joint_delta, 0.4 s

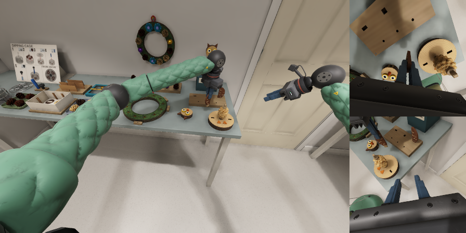R joints 36 54 -19 108 -97 79 -23, 787 -369 187, 39 55 -74, 82 -57 0, 34. L joints 76 14 -72 82 -107 102 19, 849 -87 126, 1 0 -100, -70 -71 -1, 7. Torso joints 640. Base. Camera 147 8 586, 73 11 -67, 15 -99 0

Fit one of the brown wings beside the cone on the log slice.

L510503470547527489166493 B500500500
